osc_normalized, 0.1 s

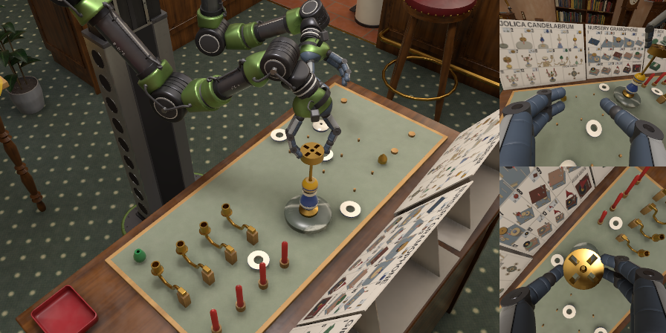R 661 -23 266, 25 -22 -94, -66 -75 0, 50, tips 0 -34 145, 12 34 146, -12 33 146. L 520 252 236, 88 -23 -42, -25 -97 0, 50, tips 0 34 146, 12 -33 146, -12 -34 147. Base. Camera 1182 -725 1112, -50 48 -72, 72 70 -4

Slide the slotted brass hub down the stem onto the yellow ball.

[-0.001, 0.006, -0.086, 0.000, 0.000, 0.000, 0.44, 0.000, 0.000, 0.000, 0.000, 0.000, 0.000, 0.000, 0.000, 0.000, 0.000, 0.000, 0.000, 0.000, 0.000, 0.000, 0.20, 0.000, 0.000, 0.000, 0.000, 0.000, 0.000, 0.000, 0.000, 0.000, 0.000, 0.000, 0.000]
